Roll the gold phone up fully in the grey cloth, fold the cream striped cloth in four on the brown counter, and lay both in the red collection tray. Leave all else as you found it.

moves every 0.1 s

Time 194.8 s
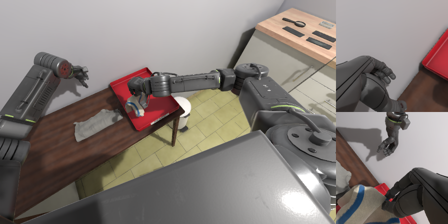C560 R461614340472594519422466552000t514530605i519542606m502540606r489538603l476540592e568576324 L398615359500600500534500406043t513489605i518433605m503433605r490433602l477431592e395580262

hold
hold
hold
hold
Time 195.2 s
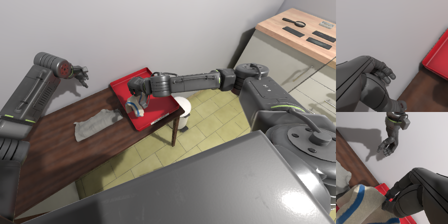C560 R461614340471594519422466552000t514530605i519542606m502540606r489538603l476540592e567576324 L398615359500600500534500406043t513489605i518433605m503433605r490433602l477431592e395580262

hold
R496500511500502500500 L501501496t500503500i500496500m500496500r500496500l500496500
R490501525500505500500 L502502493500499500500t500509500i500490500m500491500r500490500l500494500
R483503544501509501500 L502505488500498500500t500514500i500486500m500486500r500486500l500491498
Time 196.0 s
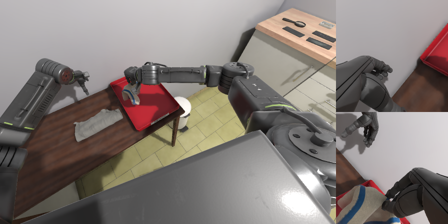C560 R453616362474594523430465563000t514530605i519542606m502540606r489538603l476540592e555577326 L399618353500600500537500407081t512509604i518413605m503413605r490413602l477414587e393583257

R473505570502515501500e444495502 L503513474500496500500m500499500
R473505570502515501500 L504514473500496500500
R474506568502514501500 L504513473500496500500
R479514558502512501500 L504513474500496500500
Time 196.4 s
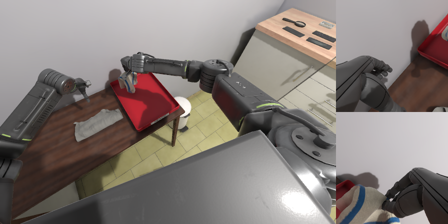C560 R444618384477593528441464572000t514530605i519542606m502540606r489538603l476540592e537575326 L400622346499600500542501409081t512510604i518412605m503412606r490411602l477413586e390585250

R485524543502510501500 L505513474500496500500
R495533521 L504513474500495500500
R504538501 L505513473500495500500
R515534482500502500500 L505513473500495500500
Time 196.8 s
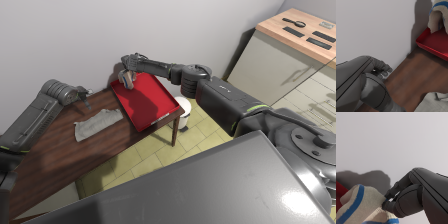C560 R441625395479593530447463576000t514530605i519542606m502539606r489538603l476540592e523577322 L401626339499600501545501411081t512510604i518412605m503412606r490411602l477413586e389588244

R523527469499501499500e535522501 L506513473500496500500
R528522461497501499500e546520502 L505513474500496500500
R530522458496500498500e545518501 L505513474500496500500
R529526458495500497500e539517497 L504513475500496500500
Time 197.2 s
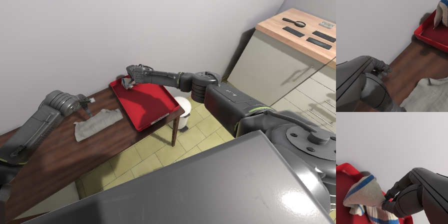C560 R448635385480594529448465578000t514530605i519542606m502539606r489538603l476540592e535584322 L402630330499600501550501414081t512510604i518412605m503412606r490411602l477413586e387589237

R527529460494500496500 L504513476500496500500
R525532463493500496500 L503511479500496500500
R523533467493500495500 L503509482
R520531471493500495500 L503507485500498500500
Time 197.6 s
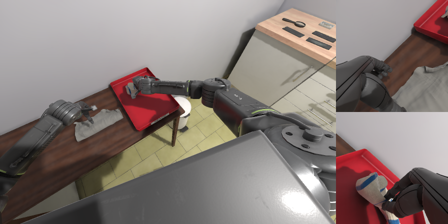C560 R456645373485596523446472580000t514530605i519542606m502539606r489538603l476540592e544589320 L403635323499600501554501416081t512510604i518412605m503412606r490411602l477413586e386590232

R517527476494500496500 L502505488500498500500
R512519483495500497500
L501501496
hold
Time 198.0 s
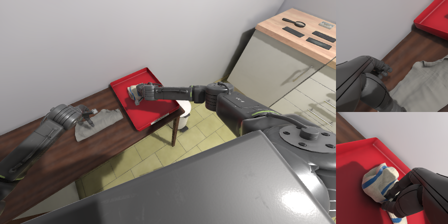C560 R460652367488598518446479581000t514530605i519542606m502540606r489538603l476540592e547592319 L403636320499600501555502417081t512510604i518412605m503412606r490411602l477413586e386591230

hold
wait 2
R501500499t501521491i498488495m502496497r499504500l499503501 L501500499
R501499499t499502498i499506501m501511501r498516502l497513503
R501498499t498480500i499527501m500529501r499532501l499530501
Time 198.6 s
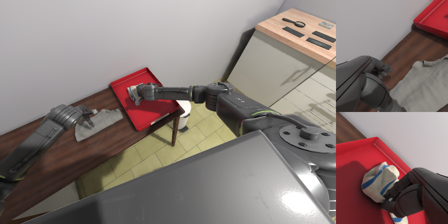C560 R460652367488598517445479581000t515530605i520542606m503541606r489540603l476542593e548592319 L403636320499600501555501417081t512510604i518412605m503412606r490411602l477413586e386591230

R501497499t498472500i500529500m500534500r500530500l501531498 L501501499
R501496499t499474500i499526498m501524498r501522498l502520497
R501494499m501512498r502511498l501511497 L501502499
R502487498i499506499l502505498 L501505499
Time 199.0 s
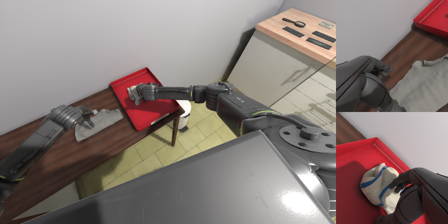C560 R460651366488598517445479581058t513504604i518574605m503575605r489575603l475575592e548592319 L403637320499600501555501417081t512510604i518412605m503412606r490411602l477413586e386591229

R503477497e507488507 L501511500
R507463498e513482511 L502519500
R513453501500501500500e519477513 L502526499
R525452511499504500500e524476512 L502528499
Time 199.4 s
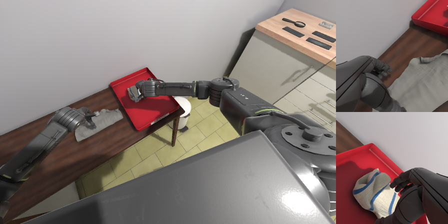C560 R462642366488598517446479581062t512502604i518576605m503577605r490577602l477578591e552587321 L403642320499600501555501417081t512510604i518412605m503412606r490411602l477413586e387593229

R536457523499506499500e528476510 L501526499
R546465534499508499500e530477507 L501522499
R552471540498510499500e530478505 L501518499
R554475543498510499500e529479503 L501516500
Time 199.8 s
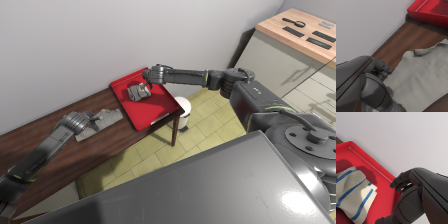C560 R474630375491598517452480585062t512502604i518576605m503577605r490577602l477578591e561580324 L403649320500600501555501417081t512510604i518412605m503412606r490411602l477413586e389595229

R554477543498511499500e526480502 L501515499
R548480538499509500500e521484501 L501515499
R539484530499508500500e515487501 L501513499
R525489519 L500509499
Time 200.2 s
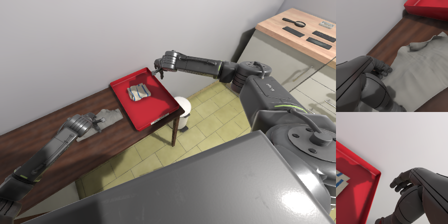C560 R489624387493598516461482590062t512502604i518576605m503577605r490577602l477578591e569574324 L403654320499600501555501417081t512510604i518412605m503412606r490411602l477413586e390597229

hold
R505497503
L500502499500500500500
hold
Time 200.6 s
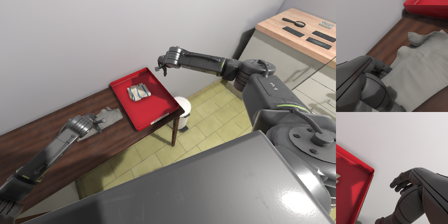C560 R492622390493598516463483591062t512502604i518576605m503577605r490577602l477578591e570573325 L403655320499600502555502417081t512510603i518412605m503412605r490411602l477413586e390597229

hold
hold
Lt500497501i500507501m500504500r500504500l500503502
Lt500491501i500512501m500510500r500509500l500507504
L500502499t500489501i500507500m500513500r500512500l500509504
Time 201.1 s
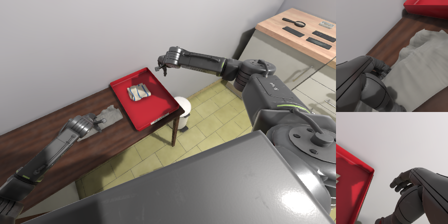C560 R492622390493598516463483591062t512502604i518576605m503577605r490577602l477578591e570573325 L403655320499600502555502417075t512506604i518420605m503417605r490418602l477418589e390597229

L500502499t500488500i500505500m500506500r500505500l500503501
Lt501494500i500505500m500506500r500505500l500502501
Lt500495501i500503501m500502501r500505500l500502501
Lt501477501i499513501m500507501r500507500l500505502
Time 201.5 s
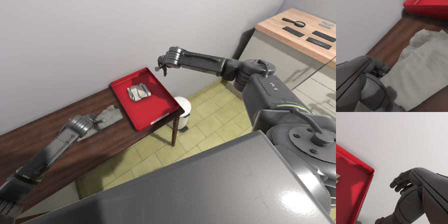C560 R492622390493598516463483591062t512502604i518576605m503577605r490577602l477578591e570573325 L403655320499600502555502416071t512505604i518421605m503421604r490422602l477422591e390597230

Lt502458496i499523499m500512500
Lt504446489i499528497m501515499
hold
Lr500507500
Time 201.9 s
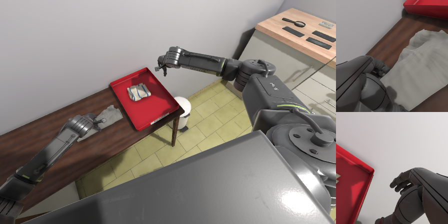C560 R492622390493598516463483591062t512502604i518576605m503577605r490577602l477578591e569573325 L403655320499600502555502417067t513502604i517422605m503422605r489423602l477425592e390597230

Ll500501500
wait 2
L500491499
L500480499e493491501
L500467500e490486502
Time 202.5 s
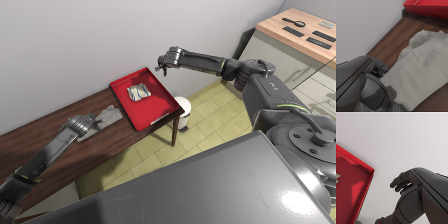C560 R492622390493598516463483591062t512502604i518576605m503577605r490577602l477578591e570573325 L403653320499600501555502417067t514501605i517422605m503422605r489423602l477426592e390597229

L502458500
L508454501
L518455504
L535465510
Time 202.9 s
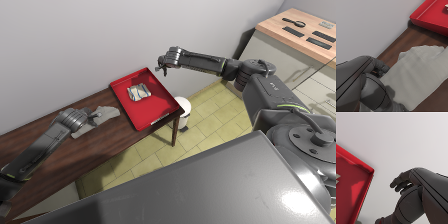C560 R492622390493598516463483591062t512502604i518576605m503577605r490577602l477578591e570573325 L405641321499600502555502417067t514501605i517422605m503422605r489423602l477426592e387593231

L552476516e505490543
L565487520e501467564
L570493522e501445579
L569497521500499500500e511437585
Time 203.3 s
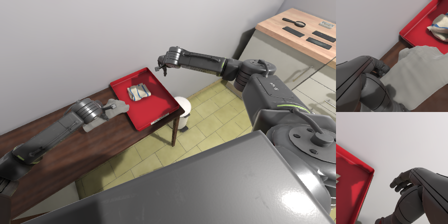C560 R492622390493598516463483591062t512502604i518576605m503577605r490577602l477578591e570573324 L423635327499600502555502416067t514501605i517422605m503422605r489423602l477426592e388586247

L567499520e525440583
L566499520e538448577
L567498521e550458570
L569498521e557468561
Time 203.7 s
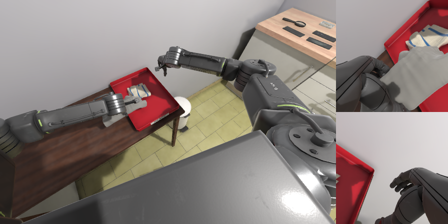C560 R492622390493598516463483591062t512502604i518576605m503577605r490577602l477578591e570573324 L442635332499600502556502417067t514501605i517422605m503422605r489423602l477426592e398569271

L570498522e563476553
L569500521500500500500e566480545
L565504520e570481539
L552514515e561489528
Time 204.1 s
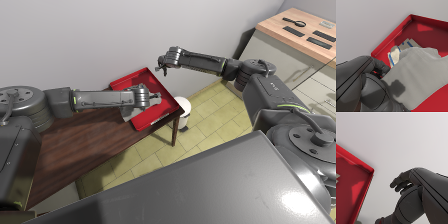C560 R492622390493598516463483591062t512502604i518576605m503577605r490577602l477578591e570573324 L466636340499600501556502417067t514501605i517422605m503422605r489423602l477426592e418562287

L537525510e549503517
L520532505
L509535501
L502534499e509531495
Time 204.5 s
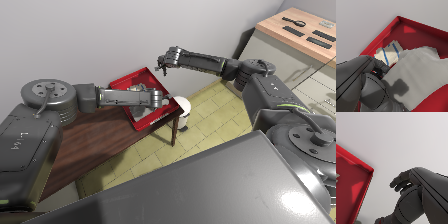C560 R492622390493598516463483591062t512502604i518576605m503577605r490577602l477578591e569573324 L475645343499600501556502417067t514501605i517421605m503422605r489423602l477426592e430565291

L500532498e507530494
L500522498e505524495
hold
L500504499
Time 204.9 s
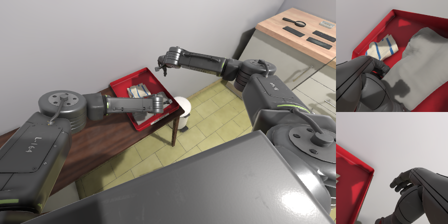C560 R492622390493598516463483591062t512502604i518576605m503577605r490577602l477578591e570573324 L475653343499600501556502417067t514501605i517421605m503422605r489423602l477426592e432572289

hold
hold
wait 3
L499498498
L498498498
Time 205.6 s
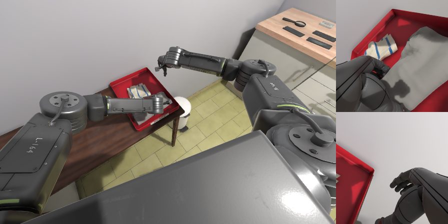C560 R492622390493598516463483591062t512502604i518576605m503577605r490577602l477578591e570573324 L475653343499600501556502417067t514501605i517421605m503422605r489423602l477426592e432572289

hold
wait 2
Lt502450490
Lt501461496i500520501m500509500r500503501l500497499
Lt499487502i500504502m500499501r500496501l500492497
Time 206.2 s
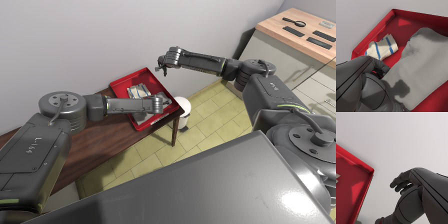C560 R492622390493598516463483591062t512502604i518576605m503577605r490577602l477578591e570573324 L475653343499600501556502417067t514500605i517420605m503421605r489422602l476425591e431572289

Lt499505500i501494500m500493500r500492500l500489495
Lt498508499i501494500m500493500r500491499l500491496
Lt499509498i500495499m500494500r500494499
Lt500505499m500498500r500498500
